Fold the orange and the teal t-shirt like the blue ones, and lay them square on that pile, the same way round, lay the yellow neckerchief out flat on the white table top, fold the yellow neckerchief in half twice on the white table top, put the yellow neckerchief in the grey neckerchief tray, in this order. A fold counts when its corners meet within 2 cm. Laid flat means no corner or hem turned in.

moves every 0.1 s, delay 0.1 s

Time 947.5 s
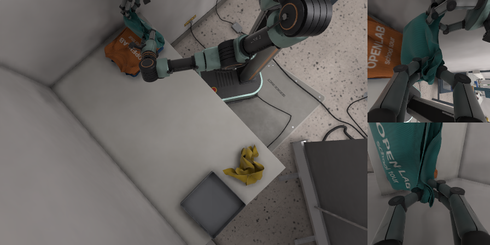C584 R444772400463582457444443441000t500490645i512505647m488508646e546737438 L466773377491550586550428548000t500511644i512496646m488496646e552733336

R517485511502500498500 L517486512510500495500
R517486511 L517487511510500495500
R516487510501500499500 L515488510509500495500
R515489509502500499500 L514490508508500496500
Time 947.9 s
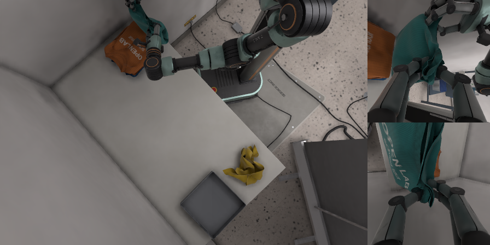C584 R450765405465584458442445439000t500490645i512505647m488508646e549738441 L472767382494539592545419537000t500511644i512496646m488496646e556735338

R511493505 L511493506506500497500
R507496503 L508497503504500498500
R504498500
L502500499501500499500
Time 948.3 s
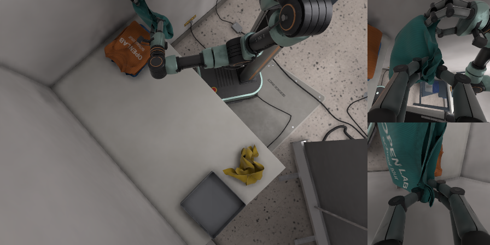C584 R455762409465585459442447439000t500490645i512505647m488508646e551739444 L476763385495531595541414530000t500511644i512496646m488496646e559735339

hold
hold
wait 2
L503500498
hold
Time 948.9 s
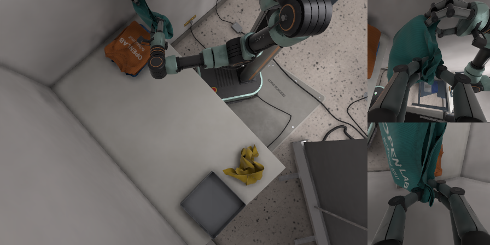C584 R455762409466585459442447439000t500490645i512505647m488508646e551739444 L476764385496531595540413530000t500511644i512496646m488496646e559735339

L503500498
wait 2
R502500498
R502501498 L502500499
R503503499 L503502500
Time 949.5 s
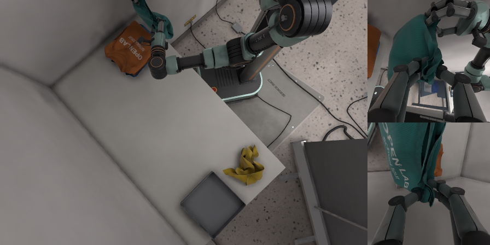C584 R455762409466585459442447439000t500490645i512505647m488508646e551739444 L476764385496531595540413530000t500511644i512496646m488496646e560736339

R503506501 L503505502501501499500
R504510503 L503509503501502498500
R503513503499500500500 L502512503501502497500
R502516501499500501500 L501516502
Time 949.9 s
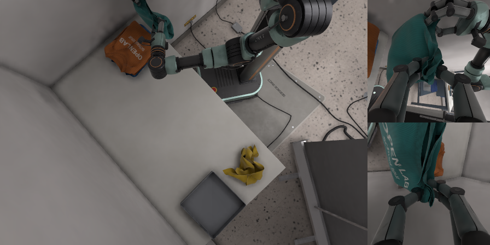C584 R455765410466585459442447439000t500490645i512505647m488508646e552739445 L477766386498530595539412528000t500511644i512496646m488496646e559735340

R499517498 L499516499499501499500
R496516494500500501500 L496514494496500502500
R492513491 L493511491494499504500
R490510489499500501500 L492510490494499505500
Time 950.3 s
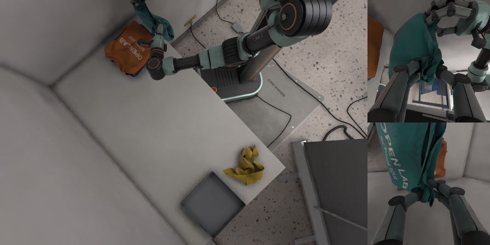C584 R454771409465584458442446439000t500490645i512505647m488508646e554739446 L475773386499533594539413531000t500511644i512496646m488496646e555734339

R490509488 L491509490495499505500
R491510488 L491508490495499504500
R491510489500500501500 L492508490495499504500
R491511489 L493510490494499504500
